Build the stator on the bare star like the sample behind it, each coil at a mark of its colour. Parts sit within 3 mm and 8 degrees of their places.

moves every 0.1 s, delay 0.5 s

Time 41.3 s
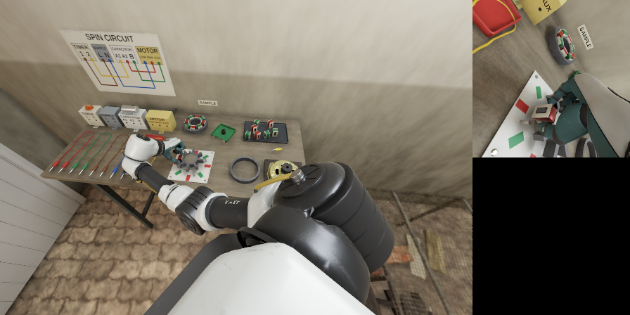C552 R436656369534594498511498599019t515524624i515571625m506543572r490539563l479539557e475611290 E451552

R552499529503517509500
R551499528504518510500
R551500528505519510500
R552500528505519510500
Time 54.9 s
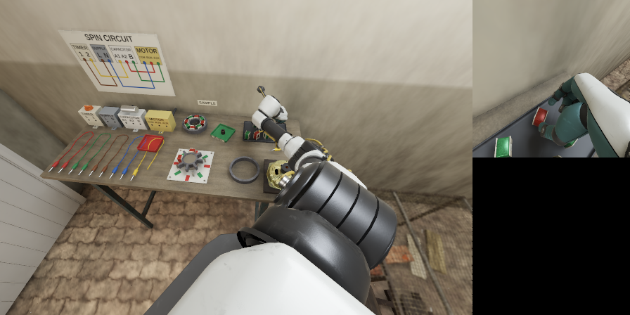C552 R546654429483592534590500544020t515522624i515571625m507543574r490540566l479539560e551602322 E451552

Rt501510498i501490497m500500497r500500497l500500498
Rt501513497i502487496
Rm500500497r500500497l500500497
R500495498m500500497r500500497
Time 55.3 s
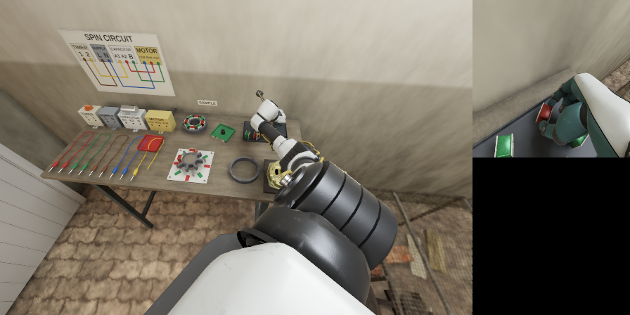C552 R546660431483593534589500545014t515526624i515567625m506543574r490540566l479539559e545604323 E451552

R500483498m500500497l501501498
R497471497500499500500t501512497i501488497m500500497r500500497l501501498
R489468489500496500500m500500497l500500498
R480473480500493500500m500500497r499500497l500500498
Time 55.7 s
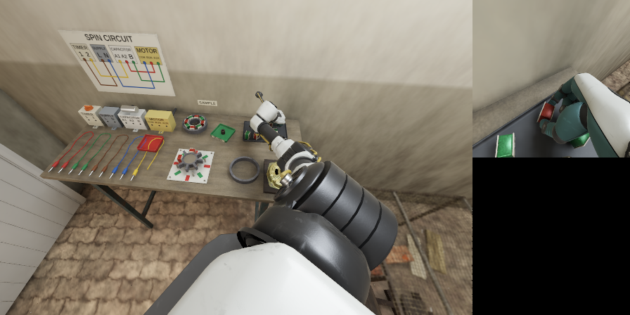C552 R546661431483593534589500545011t515528624i516565624m506543572r490540563l479539558e543604323 E451552

R470482471500490500500
R463490466500488500500m500501498r500501498l500501498
R458495462499486500500
R456496460499484501500
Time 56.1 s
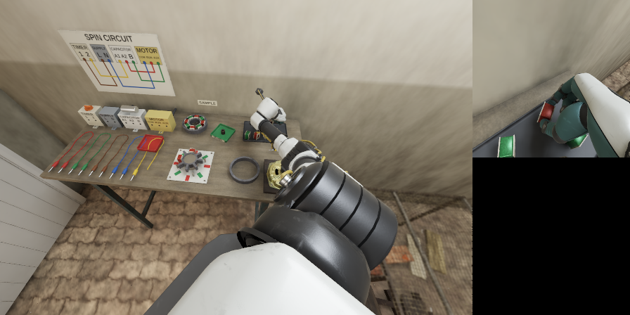C552 R545655431483593534589499545011t515529624i516565625m506543568r491540560l479540555e548603323 E451552

R455497459499483501500m500501499r499501499l500501499
R455497459500482500500
R454497459500481500500
R454497459499480500500r500502499
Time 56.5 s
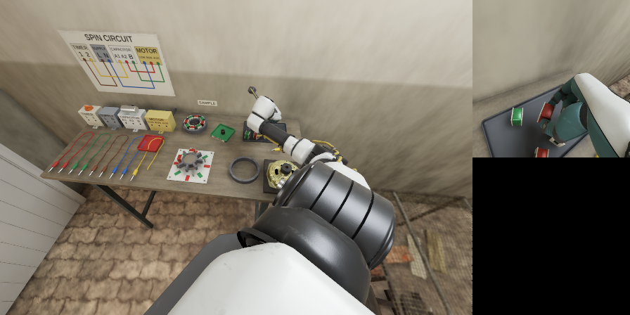C552 R533648420479593532582499557011t515529624i515565625m506544565r490540558l479540553e560601318 E451552

R454496460499481500500
R454497459500481501500
R454497460500482501500
R454497460500483500500
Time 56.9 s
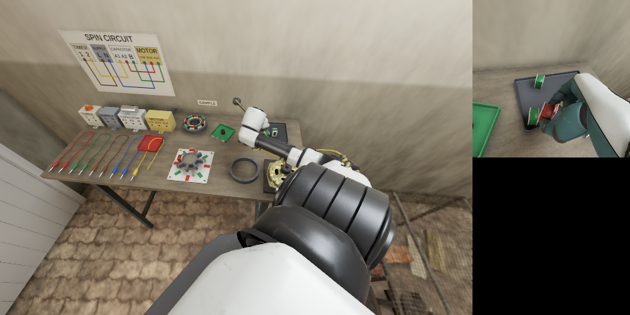C552 R515647403473593526567499575011t515529624i515565625m506545563r490541556l478542551e566604311 E451552

R454498462500484500500
R456503464500485500500
R462512473500488500500
R470521484500492500500
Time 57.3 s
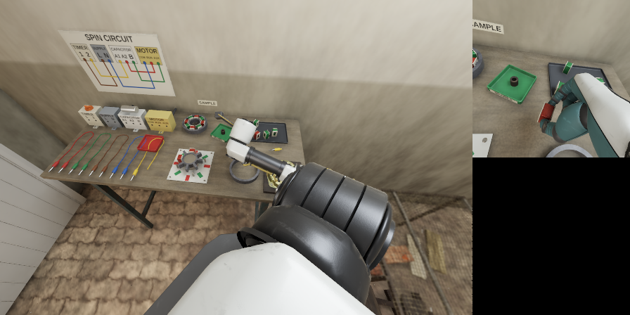C552 R495646386467593517543499590011t515529624i515565625m506545563r490543556l478542551e561613302 E451552

R480523493499495500500
R488519498499497501500
R495510500500499501500
hold
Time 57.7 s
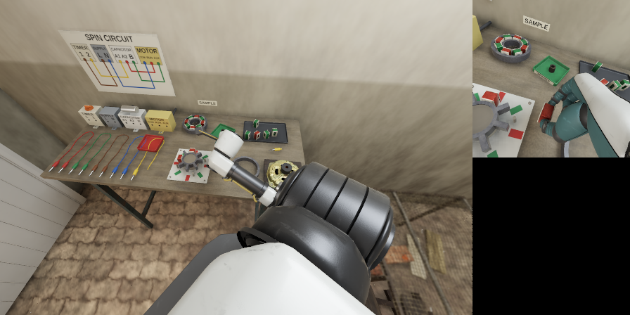C552 R476646369464593508521499598011t515529624i515565625m506545563r490543556l478542551e544627288 E451552

R499499499
hold
hold
R499499500502499500500
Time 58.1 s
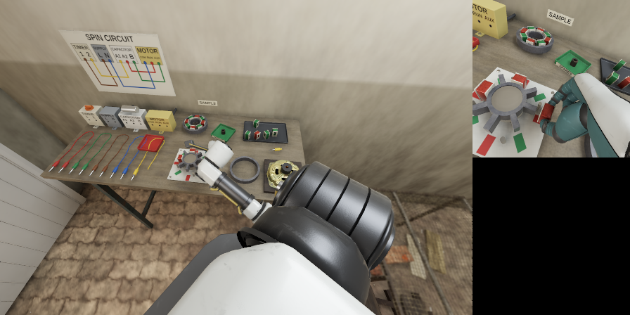C552 R467655365463593504512500599011t515529624i515565625m506545563r490543556l478542551e535631280 E451552

R497499500504498500500
R496499499
R496498499
R494497500
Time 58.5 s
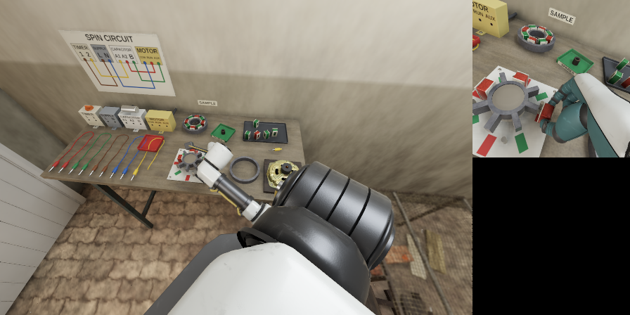C552 R467656365463593505512500599011t515529624i515565625m506545563r490543556l478542551e534631280 E451552

R492498501
R490499501
R488499500
R489498500
